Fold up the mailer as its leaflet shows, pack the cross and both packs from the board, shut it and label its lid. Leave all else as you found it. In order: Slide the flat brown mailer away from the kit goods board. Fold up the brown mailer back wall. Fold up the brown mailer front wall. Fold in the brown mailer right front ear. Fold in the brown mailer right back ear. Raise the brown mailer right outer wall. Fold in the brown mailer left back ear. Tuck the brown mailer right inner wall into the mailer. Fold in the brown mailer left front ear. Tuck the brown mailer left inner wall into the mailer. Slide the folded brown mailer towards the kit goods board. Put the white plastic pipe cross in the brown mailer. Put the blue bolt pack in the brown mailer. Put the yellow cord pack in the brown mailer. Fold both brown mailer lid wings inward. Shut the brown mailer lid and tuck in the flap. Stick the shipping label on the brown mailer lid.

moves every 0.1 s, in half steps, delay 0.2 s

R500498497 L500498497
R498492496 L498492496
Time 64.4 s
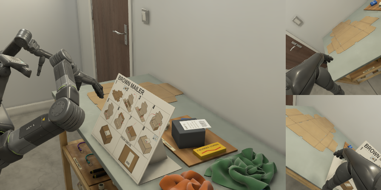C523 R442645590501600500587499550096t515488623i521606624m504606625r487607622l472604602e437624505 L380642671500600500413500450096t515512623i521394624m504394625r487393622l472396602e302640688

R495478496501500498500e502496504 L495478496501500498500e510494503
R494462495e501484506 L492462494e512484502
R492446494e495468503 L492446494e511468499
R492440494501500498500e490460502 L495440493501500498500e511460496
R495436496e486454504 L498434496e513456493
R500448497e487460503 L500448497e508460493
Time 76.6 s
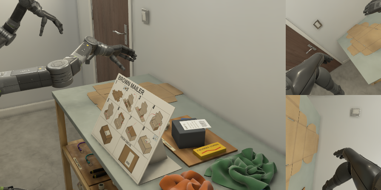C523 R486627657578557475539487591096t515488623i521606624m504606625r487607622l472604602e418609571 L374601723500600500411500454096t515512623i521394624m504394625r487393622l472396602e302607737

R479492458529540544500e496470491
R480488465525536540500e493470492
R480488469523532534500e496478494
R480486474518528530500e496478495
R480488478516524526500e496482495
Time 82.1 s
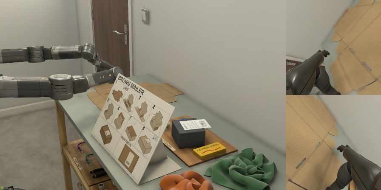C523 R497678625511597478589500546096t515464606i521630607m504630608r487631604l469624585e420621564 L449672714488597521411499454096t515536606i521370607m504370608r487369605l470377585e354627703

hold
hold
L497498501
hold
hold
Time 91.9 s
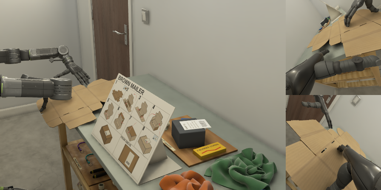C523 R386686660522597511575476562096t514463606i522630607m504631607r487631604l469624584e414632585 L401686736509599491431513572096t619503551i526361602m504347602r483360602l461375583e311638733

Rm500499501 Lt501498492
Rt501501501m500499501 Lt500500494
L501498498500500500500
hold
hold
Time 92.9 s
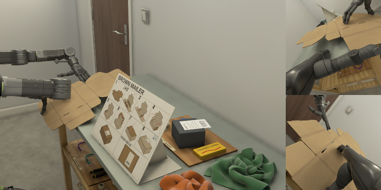C523 R386687660534593517571463560096t516463606i522630607m504630608r487631604l469624584e413634588 L407688732508599490438512577096t622499531i526361602m504347602r483360602l461375583e321638729

R501500498499502502500 L551498432
R501496498494502512500 L534496452
R503494499487500525500t499501501m499500500
R503492499485500533500m499499500
R503494499485500533500e510488476 L499496497m500499500
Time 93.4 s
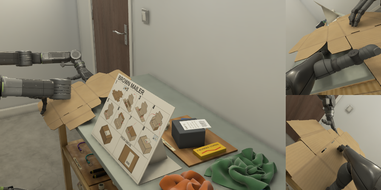C523 R386687659531594516572466560096t515464606i522630607m504631608r487631604l469624584e413633588 L419688717507599490438512577096t622499531i526361602m504347602r483360602l461375583e329639724

R503498499485500528500 Lm500500501
R503500499485500524500m500498502
R501504498486500522500t500500499 Li501499499
R501508498487500520500m501497503 Li501498498m500500499
R501510498486500522500i500499501m501496504 Li501497496
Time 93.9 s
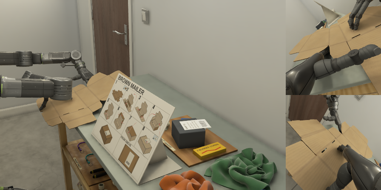C523 R386685659512599506577487563096t515464607i521630607m503632606r487631604l469624584e415631583 L419688717507599491437512577096t622499531i525361602m504347602r483360602l461375583e329639724

R501512498486500522500m502495505 Li501497496
Rm502494505 Li501496495
Rm502494506
Rm503493506
Rm503493507 Li500498498
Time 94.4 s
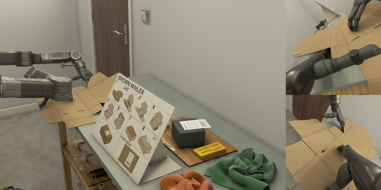C523 R386684660500600499578501563096t515464606i521630606m503633605r487631604l469624584e415630582 L419688717507599491437512577096t622499531i526361601m504347602r483360602l461375583e329639724

Ri500499501 Li499500500
Rm503492507 L498482495496502495500i499502503
Ri500499501m503492507 L492460489488506489500i499504504
R497516496492498512500m503491507 L484444483484514487500i500503504e481490515
Rm503491508 L473440477485522490500i501501501
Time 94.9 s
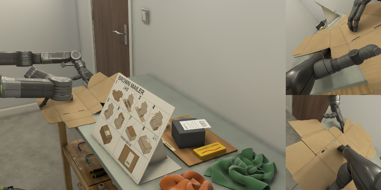C523 R386684660500600500578500562096t515464606i521630607m503633606r487631604l469624584e415630582 L419688716508599491437512577096t622499531i526360601m504347602r483360602l461375583e329639724

Rm504491508 L465452471491530495500i502496496
R496518494m504491508 L457468465495536497500i503495494
Rm504490507 L454490458498534499500i505496495
L447506455500528500500i506496495
Ri500501500 L443514457502516501500i508493492
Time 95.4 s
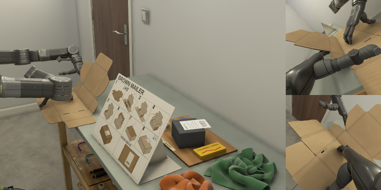C523 R386684660500600500578500562096t515464606i521629608m503632608r487631604l469624584e415630582 L413677711512597479454524585096t622499531i524364605m504347602r483360602l461375583e325637727

Rm504489507 L441518458i508494494
L442520464502504501500i507498498e443510523
L447524468i506502503
L460520477i503507507
Rm503488507 L477512488i502510510
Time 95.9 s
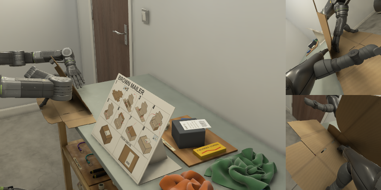C523 R387684660500600500578500562096t515464606i521630608m504632608r487631604l469624584e416630581 L401679701509597478464524590096t622499531i528356597m504347602r483360602l461375583e315640731

L488510492i508511511
Li509512511
Rm503487507 Li509511511
hold
Rm503486507 Li509511510
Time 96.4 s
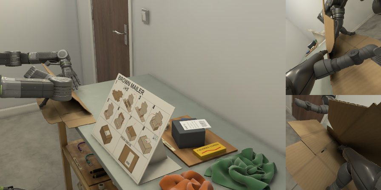C523 R386684660501600500578499562096t515464606i521630608m504632608r487631604l469624584e416630582 L397680699510597476463526589096t622499531i520359599m504347602r483360602l461375583e310641732

Li510505505
Rm503485507 L494512499506506501500i511501501
L497510501
L517498511508506502500i511502501
Ri500499499m503484507 L540484523512504504500i510502502
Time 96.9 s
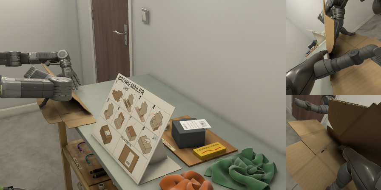C523 R386684660501600500578499562096t515464606i521630608m504632607r487631604l469624584e415631582 L396681699510596475463527589096t622499531i520358599m504347602r483360602l461375583e310641732

L555480537514500503500i510505504
L557484547514494503500i507508507
L541500555513492505500i503509508
Rm503485508 L527514561513490505500i497504505
L508524567515490506500i490504504
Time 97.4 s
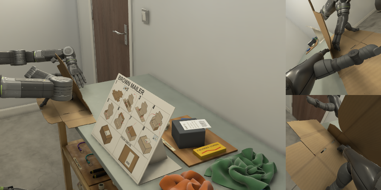C523 R387684660500600500578500562096t515464606i521629607m504631607r487631604l469624584e416630581 L404678704508598480463521590096t622499531i530360600m504347602r483360602l461375583e320638729

L496526565515492506500i490501502e506486501
Re500500500 L493518544i492496496
L496508521506498501500i500494494
Rm503485509 Li503495495
hold
